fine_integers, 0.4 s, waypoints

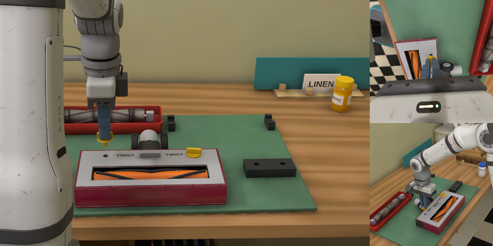R 472 101 111, 1 0 -100, 93 37 1, 5. Base. Camera -309 -279 587, 85 24 -47, 29 -96 3
47183,10082,11091,17535,25957,50,498,0,0,0

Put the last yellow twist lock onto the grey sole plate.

47122,10142,8133,17537,25949,57,10,18,0,0
